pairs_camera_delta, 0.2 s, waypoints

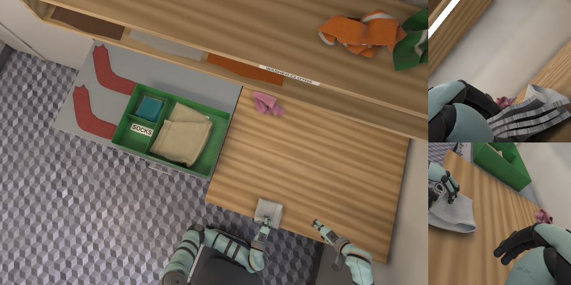R 453 385 1079, 0 20 98, -56 -81 17, 48, tips 13 9 104, 18 69 105, 3 70 105. L 252 377 1209, 22 -47 86, -24 82 51, 16, tips 13 -25 105, 17 -53 105, 3 -53 105. Base. Camera 2073, 0 -21 -98

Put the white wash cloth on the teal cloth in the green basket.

R: grip=-1 thumb thumb_x=+0 thumb_y=+0 thumb_z=+0 index index_x=+0 index_y=+0 index_z=+0 middle middle_x=+0 middle_y=-1 middle_z=+0 | L: grip=-16 thumb thumb_x=+2 thumb_y=-17 thumb_z=-5 index index_x=+0 index_y=+11 index_z=-3 middle middle_x=+0 middle_y=+6 middle_z=-2 | base forward=+0 left=+0 turn_left=+0.0
